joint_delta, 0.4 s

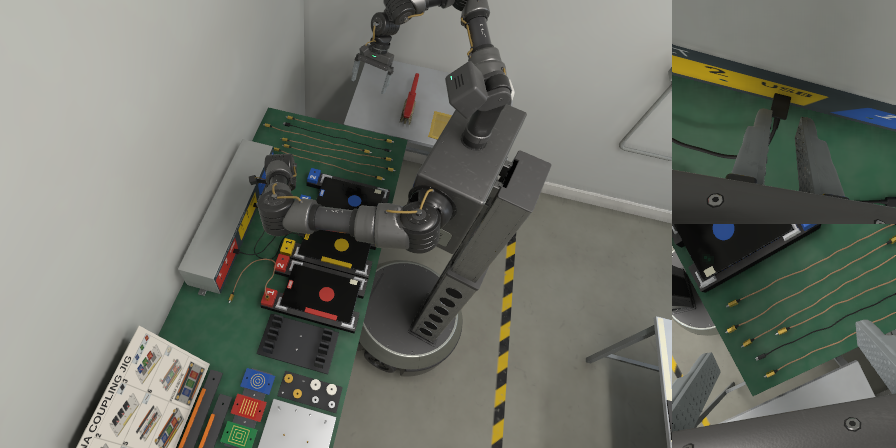R joints 125 52 -119 113 -62 28 -116, 481 -294 363, 0 34 -94, 100 0 0, 110. L joints 78 20 -103 82 -62 -37 -15, 641 187 99, 48 12 -87, 29 -96 3, 21. Torso joints 836. Base. Camera 10 875 1475, 22 -46 -86, -87 -50 5

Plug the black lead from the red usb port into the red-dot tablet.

L482484607496431543745500 B500500500
